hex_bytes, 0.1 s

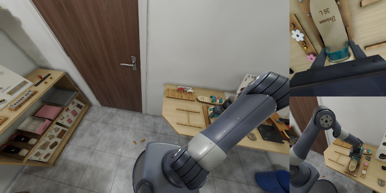R 557 701 335, 0 100 -2, -98 0 20, 68. Base. Camera 760, 0 79 61, 100 0 0

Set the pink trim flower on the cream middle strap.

7F680278D80080080062D800800800
